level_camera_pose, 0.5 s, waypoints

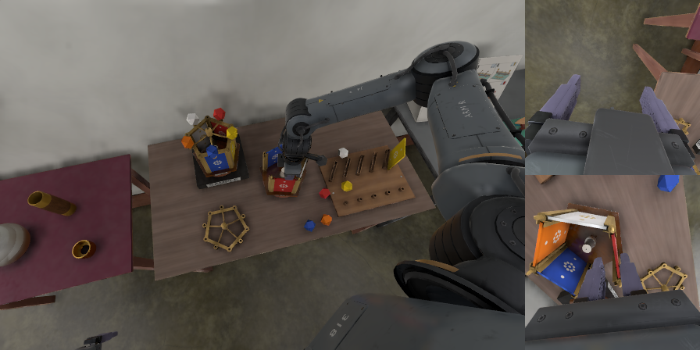R 95 749 336, 1 100 0, -3 0 -100, 26. L -414 761 -203, -1 100 0, -15 0 99, 94. Base. Camera 957, 0 92 40, 100 0 0
R524687334501600500497500400026 L396690199499600500485500599094 B500500500

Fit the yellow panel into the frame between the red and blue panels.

R572686348501600500547499412026 L397690199
